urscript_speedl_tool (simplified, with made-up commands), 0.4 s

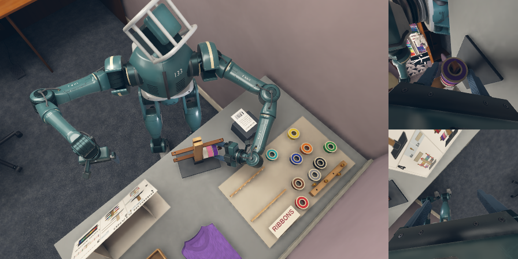R -397 1052 320, 0 100 0, -98 0 -19, 110. L 88 1184 426, -77 49 41, 18 78 -60, 68. Base. Camera 1274, -1 91 41, 100 1 0

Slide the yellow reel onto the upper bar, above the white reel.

right: speedl(in_tool([0.000, 0.000, 0.000, 0.00, 0.00, 0.00]), a=5)
right: rq_move(0)
left: speedl(in_tool([0.000, 0.000, -0.051, 0.00, 0.00, 0.00]), a=5)
left: rq_move(97)
set_base([0.000, 0.000, 0.000])
